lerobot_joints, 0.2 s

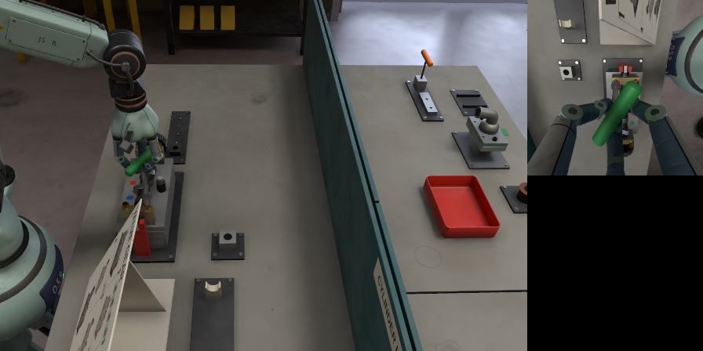R joints -12 -12 120 -5 64 -135, 309 50 260, 1 -5 -100, -85 52 -3, 4, tips 0 -12 146, 9 6 146, -5 4 146. Torso joints 285. Base. Camera 497 -758 977, 6 73 -68, 100 -6 3
{"j1.pos": -12.1, "j2.pos": -11.7, "j3.pos": 120.5, "j4.pos": -4.9, "j5.pos": 64.3, "j6.pos": -134.6, "grip.pos": 3, "thumb_x.pos": 0.0, "thumb_y.pos": -11.8, "thumb_z.pos": 146.5, "index_x.pos": 9.2, "index_y.pos": 6.0, "index_z.pos": 146.3, "middle_x.pos": -5.5, "middle_y.pos": 4.4, "middle_z.pos": 146.1, "t1.pos": 285.4, "forward.pos": 0.0, "left.pos": 0.0, "turn_left.pos": 0.0}

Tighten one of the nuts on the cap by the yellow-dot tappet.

{"j1.pos": -12.0, "j2.pos": -11.5, "j3.pos": 121.1, "j4.pos": -4.9, "j5.pos": 63.6, "j6.pos": -132.9, "grip.pos": 0, "thumb_x.pos": 1.0, "thumb_y.pos": 2.1, "thumb_z.pos": 138.5, "index_x.pos": 0.0, "index_y.pos": -6.9, "index_z.pos": 139.1, "middle_x.pos": -1.2, "middle_y.pos": 0.4, "middle_z.pos": 143.7, "t1.pos": 285.5, "forward.pos": 0.0, "left.pos": 0.2, "turn_left.pos": 0.0}
